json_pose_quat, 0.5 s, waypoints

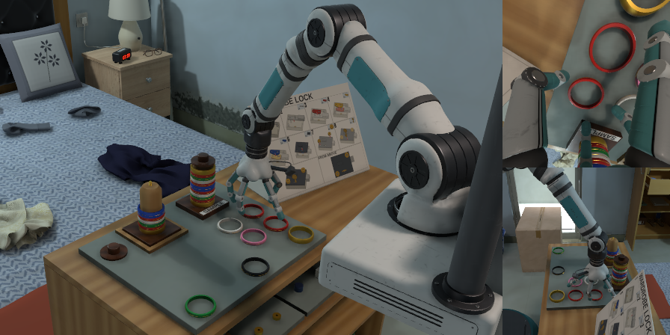R 601 -249 55, 0 0 -100, 57 82 0, 92, tips 0 -54 147, 113 -37 129, 32 44 147, -32 44 147, -112 -36 130. Base. Camera -166 942 908, 49 -74 -47, -82 -57 5
{"arm": {"position": [0.601, -0.249, 0.055], "rotation": [0.002, 0.299, 0.954, 0.000], "gripper": 0.092, "thumb": [0.000, -0.054, 0.147], "index": [0.113, -0.037, 0.129], "middle": [0.032, 0.044, 0.147], "ring": [-0.032, 0.044, 0.147], "little": [-0.112, -0.036, 0.130]}, "base": [0.000, 0.000, 0.000]}

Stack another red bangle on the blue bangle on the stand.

{"arm": {"position": [0.602, -0.249, 0.031], "gripper": 0.065, "thumb": [0.000, -0.040, 0.147], "index": [0.113, -0.037, 0.130], "middle": [0.024, 0.033, 0.147], "ring": [-0.024, 0.033, 0.147]}}
